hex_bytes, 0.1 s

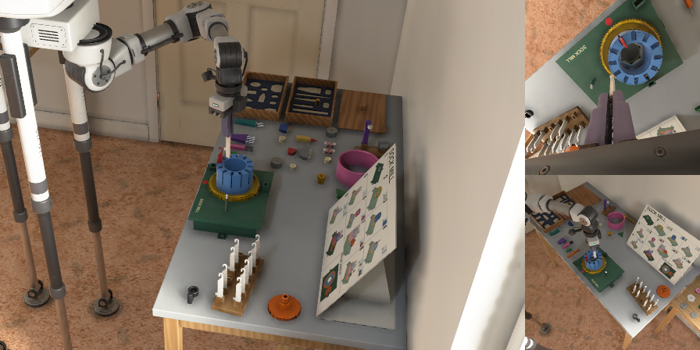R -40 1004 1553, 1 100 0, 54 0 84, 4. Base. Camera 1272, 3 59 80, 100 -5 0

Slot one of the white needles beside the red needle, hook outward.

8B58B6813819807847FFF800800800
